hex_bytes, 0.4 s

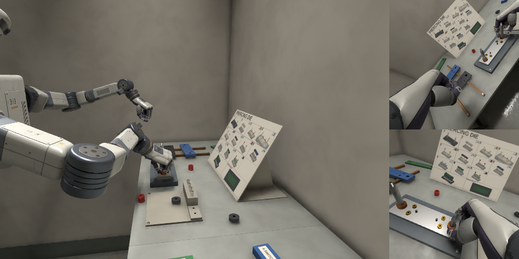R -127 375 922, -3 93 38, 99 -3 15, 8, tips 15 31 124, 15 64 126, 7 44 64, -10 43 57, -22 41 52. L -264 245 1265, 0 100 0, -98 0 18, 0, tips 35 -65 102, 21 -42 64, 5 -40 64, -10 -38 58, -22 -38 55. Base. Camera 1209, 0 22 98, 100 0 0

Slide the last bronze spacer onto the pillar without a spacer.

7FC801807800800800DF37FA78B8137F5870818800800800800800800800800800800800800800800800FFF800800800800800800800800800800800800800800800800800800
